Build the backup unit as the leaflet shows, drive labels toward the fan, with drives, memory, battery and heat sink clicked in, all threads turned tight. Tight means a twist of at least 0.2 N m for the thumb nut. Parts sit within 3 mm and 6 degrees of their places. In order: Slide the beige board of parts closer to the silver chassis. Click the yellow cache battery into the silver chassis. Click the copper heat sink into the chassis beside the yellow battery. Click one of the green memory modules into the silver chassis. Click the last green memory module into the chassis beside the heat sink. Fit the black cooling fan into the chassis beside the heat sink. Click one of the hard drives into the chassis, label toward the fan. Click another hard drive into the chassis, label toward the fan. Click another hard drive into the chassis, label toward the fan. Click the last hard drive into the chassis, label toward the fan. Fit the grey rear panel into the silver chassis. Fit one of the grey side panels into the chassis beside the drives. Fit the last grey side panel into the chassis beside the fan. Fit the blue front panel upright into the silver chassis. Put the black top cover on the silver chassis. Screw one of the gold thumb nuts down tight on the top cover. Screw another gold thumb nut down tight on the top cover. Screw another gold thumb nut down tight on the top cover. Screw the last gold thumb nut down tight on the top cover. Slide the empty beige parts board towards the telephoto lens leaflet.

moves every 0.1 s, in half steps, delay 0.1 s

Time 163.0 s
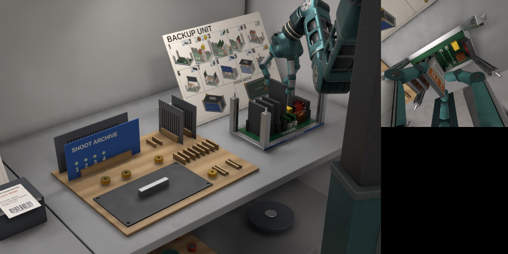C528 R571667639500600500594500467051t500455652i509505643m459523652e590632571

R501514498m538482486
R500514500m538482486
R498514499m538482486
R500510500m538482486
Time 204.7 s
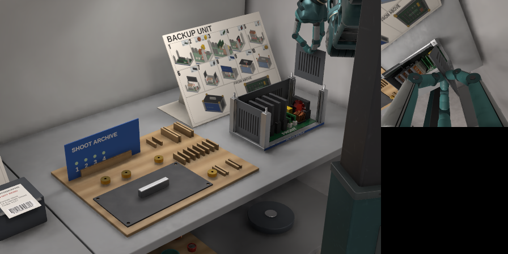C528 R592646655503600500593497464000t500494647i509505649m494503648e600615589

R494500508492500494500
R494500508492500494500
R493504507490500493500
R493506507488498492500
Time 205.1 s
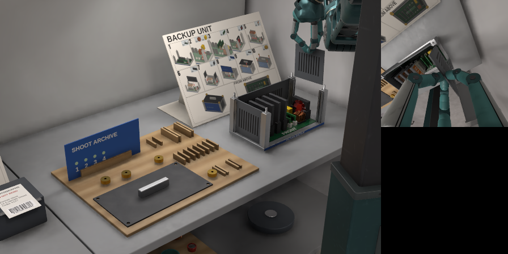C528 R591646657507600495593492464000t500494647i509505649m494503648e598612592

R494510505490496493500
R495510504496498495500
R497510505
R497508505
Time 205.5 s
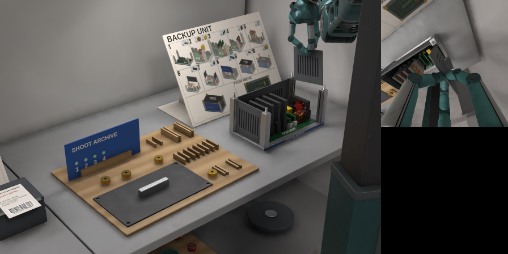C528 R590648658512599489593485466000t500494647i509505649m494503648e596608595

R500506500503502502500
R503506495507502507500
R506508492509504508500
R507508490509502508500
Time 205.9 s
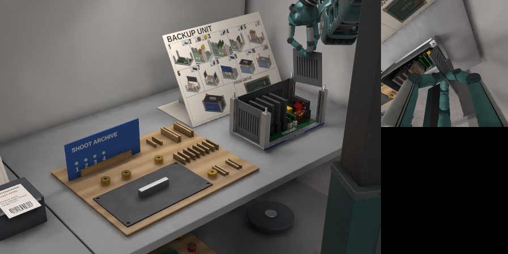C528 R590649658510599491593487465000t500494647i509505649m494503648e597609594

R507508490510500507500
R507508493508498506500
R505510493507498505500
R503512495504500505500
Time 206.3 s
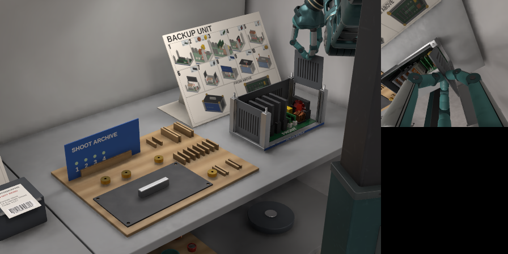C528 R591651656505600497593495464000t500494647i509505649m494503648e599615589

R503510495
hold
R500500500
hold
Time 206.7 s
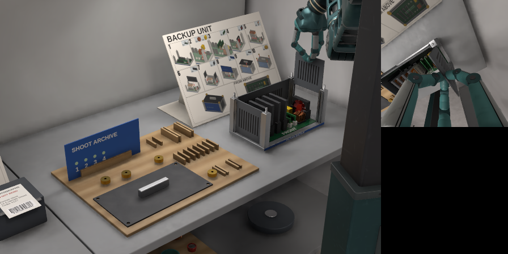C528 R592653655503600499593497464000t500494647i509505649m494503648e600617588

R500502500
R500516500
R500534500
R498552499
R500564500
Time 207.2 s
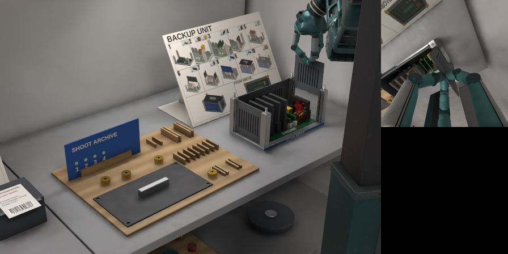C528 R592656655503600499593497464000t500494647i509505649m494503648e600618587

R501568498
R501564498
R500552500
R500538500
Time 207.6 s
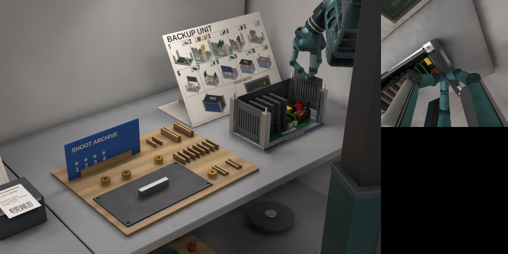C528 R592669655503600499593497464000t500494647i509505649m494503648e599620585

R500526500
R500520500
R500512500
hold
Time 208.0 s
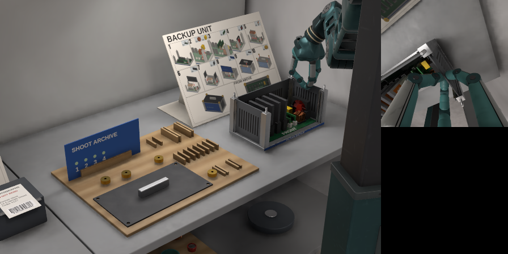C528 R592676655503600499593497464000t500494647i509505649m494503647e599621584

hold
R501500503
hold
hold
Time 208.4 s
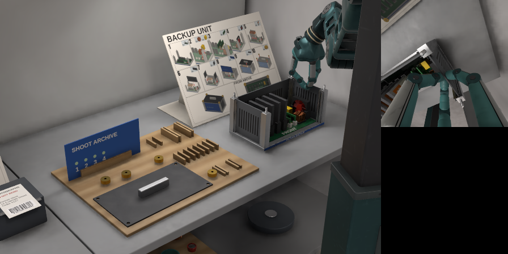C528 R592676655503600499593497464000t500494647i509505649m494503648e599621584

hold
R500500500
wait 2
Rt500515489m523487480
Rt500514490i473484478m522487481
Rt500506495i481489487m513492489
Rt500493502i497498498m497502500
Rt500484505i508505503m486508505
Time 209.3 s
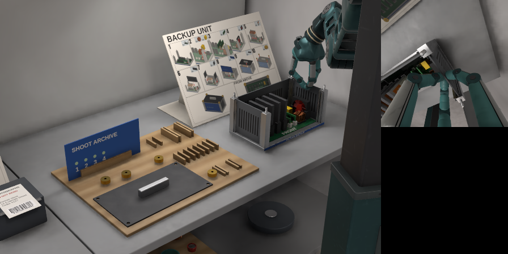C528 R592676655503600499593497464001t500492647i509505649m494504647e599621584

Rt500483506i510506504m484509506
Rt500487505i511506504m485508506
R500498500t500496501i505503501m495503502
R500486500t500501500i501500500m501500500
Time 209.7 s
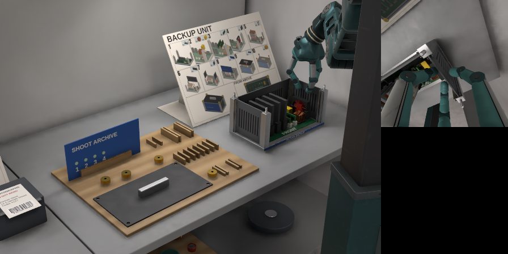C528 R592676655503600499593497464032t500475653i519511653m478513654e599621584

R498472499
R493458495503500499500t500502500
R484454489503498499500
R460458477504494501500
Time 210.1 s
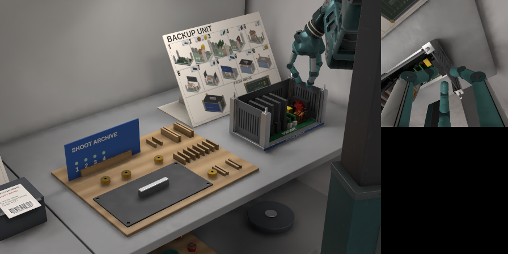C528 R590668655503600501593498464028t500478653i519511653m480511653e599622583

R436464466506490502500t500501500m501499500
R414468455511488502500
R403472447512488501500
R398478444512486501500
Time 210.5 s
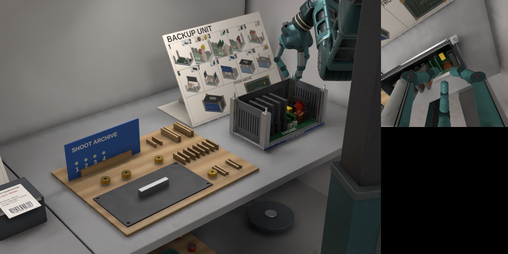C528 R575661646502600508596501471027t500479653i519511653m481511653e592629576

R398482444513486502500
R399484445513486502500
R399486445512486501500
R397488446512486501500
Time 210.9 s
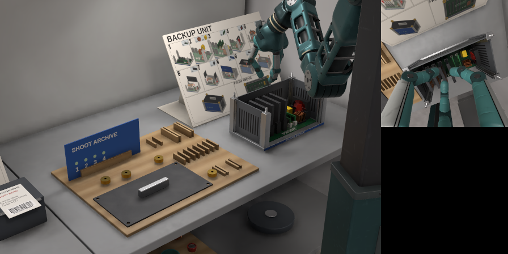C528 R556658636500599516598503480026t500479653i519511653m481511653e585634568

R397490446513486499500
R397490446514486500500
R398492444514486500500
R398494444513486499500
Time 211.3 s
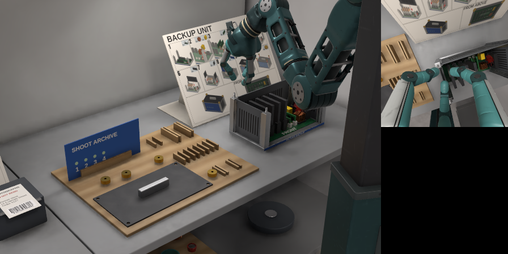C528 R535656625499597526599504490026t500479653i519511653m481511653e577637560

R398494444513486499500
R397494446514486500500
R398498444516488499500
R396500443514488497500
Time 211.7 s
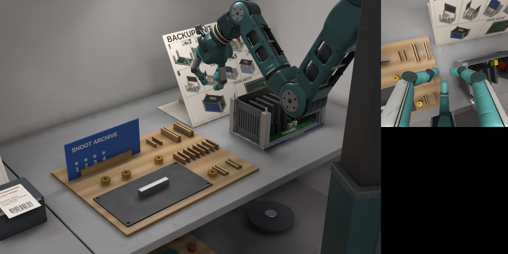C528 R514655614497594535600504500026t500479653i519511653m481511653e569638553

R398500444514486497500
R397500446514486497500
R397502446514486497500
R398504444514486497500
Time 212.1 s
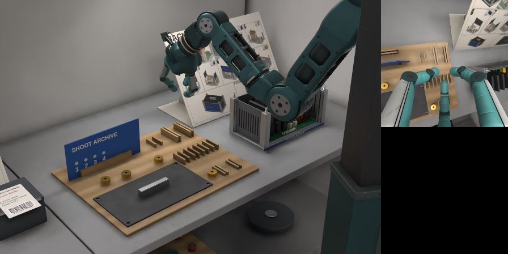C528 R493655603496590544600500509026t500479653i519511653m481511653e561637547

R398506444514488497500
R398508444515488496500
R398510444515488496500
R399514445515486496500
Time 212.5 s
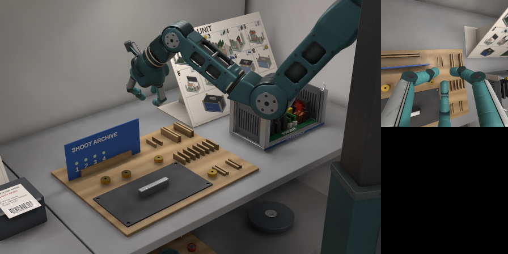C528 R472656592495585552598496517026t500479653i519511653m481511653e550633542

R399518445515488496500
R404526449512488496500
R411532453512490496500
R430538464509492497500
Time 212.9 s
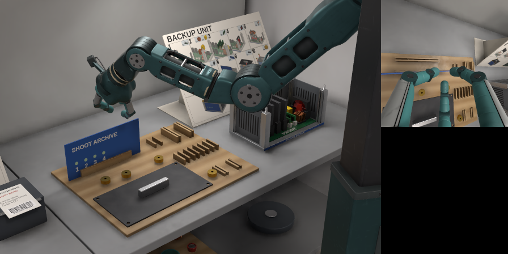C528 R452660581493580560596490525026t500479653i519511653m481511653e538626536

R450540473506494499500
R476538486503496499500
R492530497
hold
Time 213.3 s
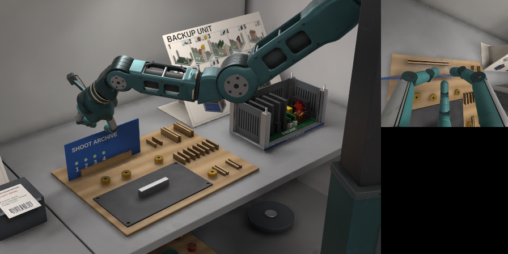C528 R443668576493577563595487527026t500479653i519511653m481511653e529619533

R501504503
hold
hold
R501512498
R503524499500498500500
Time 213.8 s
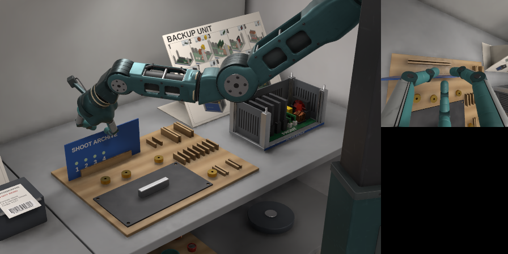C528 R443669576492577563595487527026t500479653i519511653m481511653e529618534

R503534499
R500536500t500503500i497498500m503498500
R500532500t500505500i495497500m505497500
R498524499t500505500
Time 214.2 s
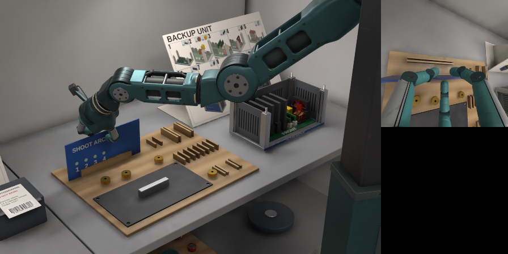C528 R443675576492577563595487528025t500479653i518510653m482510653e529618534

R500514500t500503499i496498498m505497498
Rt500504497i494497496m508496495
hold
Rm507496496
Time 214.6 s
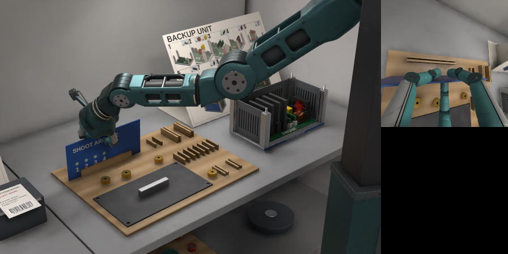C528 R443678576492577563595488528015t500484651i511507650m485509652e528617534

hold
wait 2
R501500498
R501488498e504490498
R501470498e504472498
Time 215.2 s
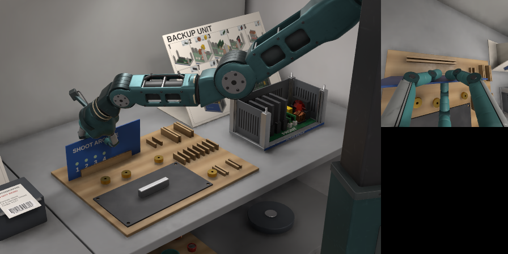C528 R443678576492577563595487527012t500485650i509505649m485509652e528616534

R500452500502498501500e506460499
R500440500e506462499
R500446500e506462499
R500454500e503460499
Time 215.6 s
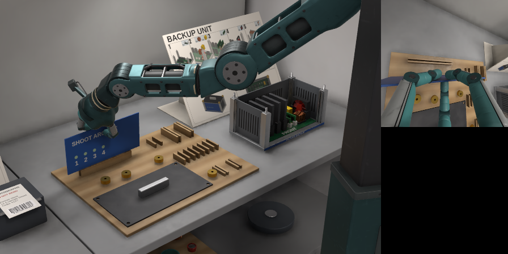C528 R443670576492577563595487528011t500485650i509505649m487508651e529610534

R500460500t500502500i499499500m504498499e502458501
R500458500t500503500i498499499m503498499e502458501
R500514500t500504499i496498498m504498498e494486501
Rt500504499i495497498m505497498e500528500
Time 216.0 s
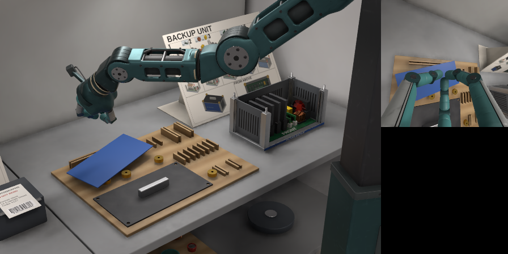C528 R443661576491577563595487528004t500488650i509505649m492505649e529602534

Rt500504498i494497497m505497497
Rt500504498i494496497m506496497
Rt500505498i493496496m508496496
Rt500506498i492495496m508495496
